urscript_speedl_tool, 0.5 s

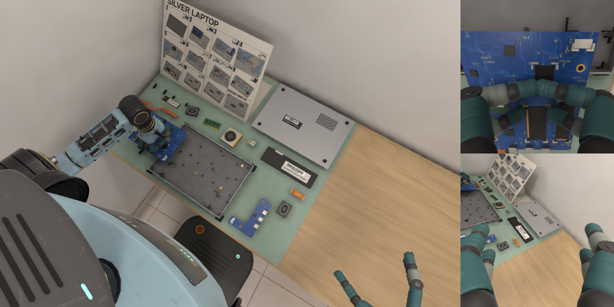R 254 583 -43, -15 35 92, 91 -31 27, 112, tips 19 -66 131, 19 66 131, -19 66 131, -19 -66 131. L -294 873 359, 4 100 -3, -56 0 -83, 0, tips 19 5 107, 19 -5 106, -19 -20 109, -19 19 109. Base. Camera 916, -5 94 33, 100 5 0

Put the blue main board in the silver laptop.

speedl(in_tool([-0.001, 0.001, 0.000, 0.00, 0.00, 0.00]), a=5) # right
rq_move(0) # right
set_thumb([0.000, 0.000, 0.000]) # right
set_index([0.000, 0.000, 0.000]) # right
set_middle([0.000, 0.000, 0.000]) # right
set_ring([0.000, 0.000, 0.000]) # right
speedl(in_tool([0.191, -0.091, 0.034, 0.01, -0.03, 0.00]), a=5) # left
rq_move(255) # left
set_thumb([0.000, 0.000, 0.000]) # left
set_index([0.000, 0.000, 0.000]) # left
set_middle([0.000, 0.000, 0.000]) # left
set_ring([0.000, 0.000, 0.000]) # left
set_base([0.000, 0.000, 0.000])
